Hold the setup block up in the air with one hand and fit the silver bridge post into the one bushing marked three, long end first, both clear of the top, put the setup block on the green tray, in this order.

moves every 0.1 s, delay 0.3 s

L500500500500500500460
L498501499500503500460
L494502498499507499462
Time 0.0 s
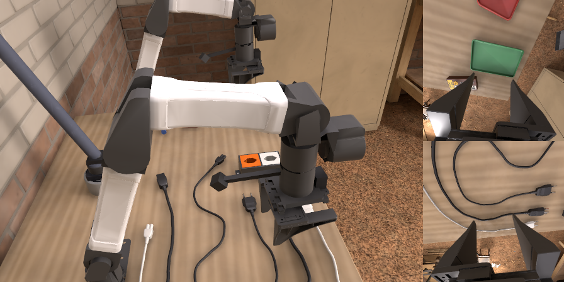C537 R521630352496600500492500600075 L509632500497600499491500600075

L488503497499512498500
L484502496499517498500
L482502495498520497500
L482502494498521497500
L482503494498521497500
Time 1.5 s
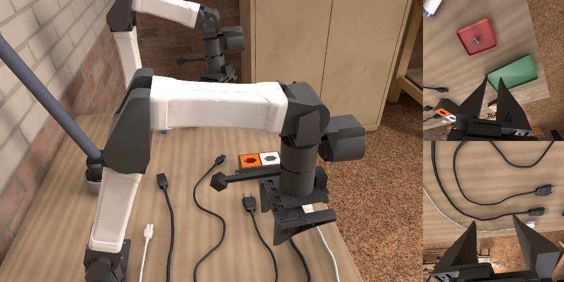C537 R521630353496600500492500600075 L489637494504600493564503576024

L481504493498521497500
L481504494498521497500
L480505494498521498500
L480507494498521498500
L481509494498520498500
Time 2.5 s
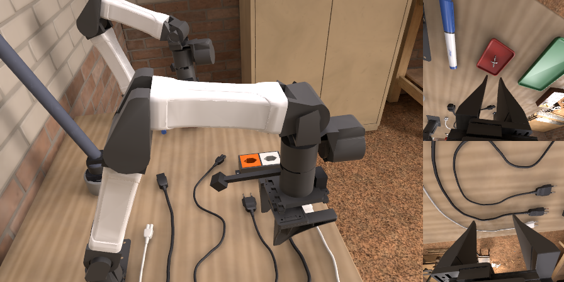C537 R521630353496600500492500600075 L472643489503599485597500524024

hold
L500509499499499501500
L501517498498498501500
L500521499498498502500
L500519500498497501500
L500515501
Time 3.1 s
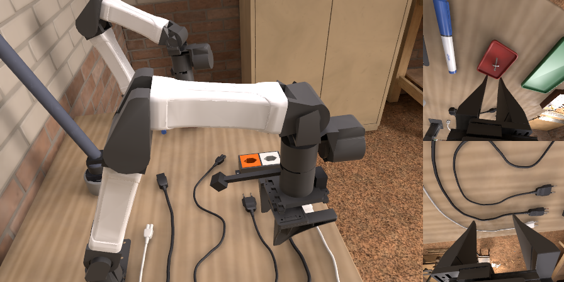C537 R521630353496600500492500600075 L472646488504599484597500523024

L500512501499499501500
hold
hold
hold
L499502500500500500476
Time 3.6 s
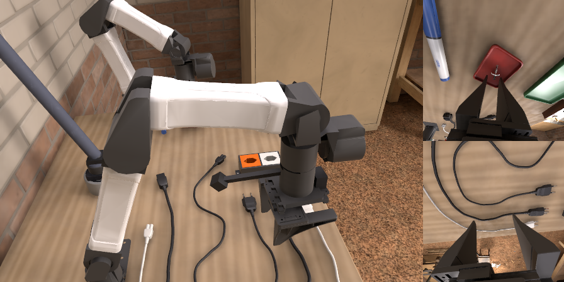C537 R521630353496600500492500600075 L472654488503598482597502525024

hold
hold
hold
hold
hold
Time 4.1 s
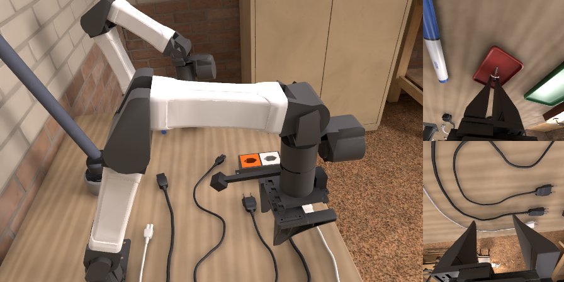C537 R521630353496600500492500600075 L472655488502598482597502525003

R491500509499503499460 L500490500
R481501518498506499460 L500479498500499500500
R471502528498509498464 L502473491500496500500
R467502535497510497500 L504474483501492499500
R462502539497512496500 L506480472502487499500
R460502540496513496500 L507486465502483500500
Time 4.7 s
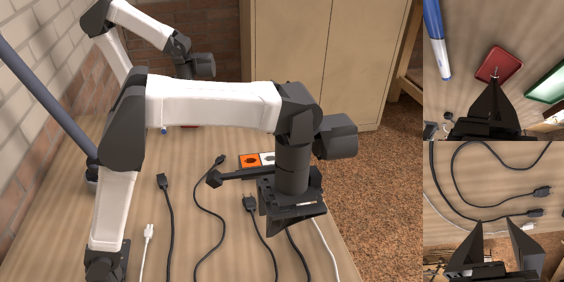C537 R518631355496600499496501600038 L472652488502598482597503526003

R459502539496513497500 L507493460502481500500
R460503539496512497500 L506496457502481500500
R460504539496512497500 L504499453501481500500
R461504538497512497500 L502501449500481499500
R467503531497511497500 L499504445499481499500
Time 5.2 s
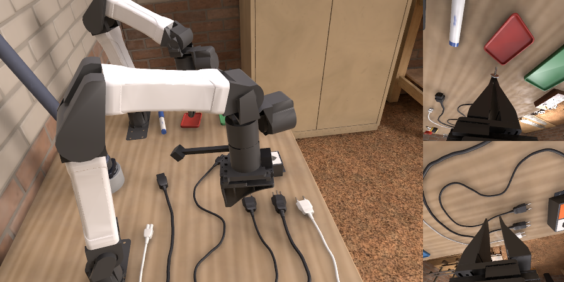C537 R500632373501600495514505599024 L475644476506599485589502546003

R475502522498509498500 L497507443498481499500
R485501512498505499500 L497512449498483499500
L497516459499487499500
L498520473499491500500
R499500499 L499523484
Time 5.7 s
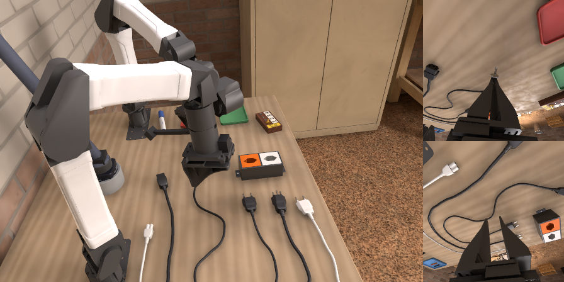C537 R484634388504599490532508595024 L476645452510599487571502571003

L500521493500498500500
L499519498
L499515500
L499511501
hold
